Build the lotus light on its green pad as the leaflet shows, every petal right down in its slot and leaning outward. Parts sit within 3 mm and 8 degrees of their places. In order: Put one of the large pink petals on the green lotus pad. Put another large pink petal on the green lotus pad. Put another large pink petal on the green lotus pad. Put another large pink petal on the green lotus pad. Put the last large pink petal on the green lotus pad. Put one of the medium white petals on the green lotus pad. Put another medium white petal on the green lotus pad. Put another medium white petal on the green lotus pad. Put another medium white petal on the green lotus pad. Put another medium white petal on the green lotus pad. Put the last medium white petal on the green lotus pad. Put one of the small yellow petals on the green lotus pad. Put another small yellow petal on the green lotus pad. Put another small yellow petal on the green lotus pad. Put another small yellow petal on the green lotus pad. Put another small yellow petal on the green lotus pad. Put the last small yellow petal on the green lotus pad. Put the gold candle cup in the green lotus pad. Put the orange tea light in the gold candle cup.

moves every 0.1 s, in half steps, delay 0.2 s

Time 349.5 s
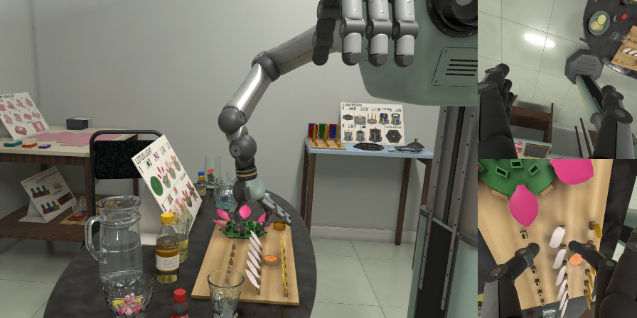C513 R516616524518598499598482490040t500464644i523601631m500522645r477603629e524503582 L525498354500600500489500599126t500576645i523426647m500426647r477426647e599411345

Rm500494498
Rm500494498
Rm500494498
Rm500494498
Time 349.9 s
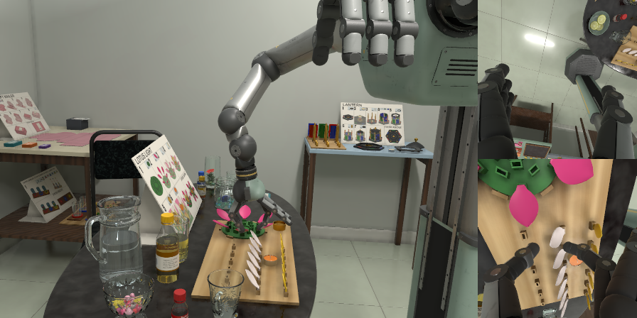C513 R516616524518598499598482490033t500464644i523601631m500515643r477603629e524503582 L525498354500600500489500599126t500576645i523426647m500426647r477426647e599411345

R502500502m500495498
R511508502498500500500m500495498
R519520502m500495498
R519522502498500500500m500496499
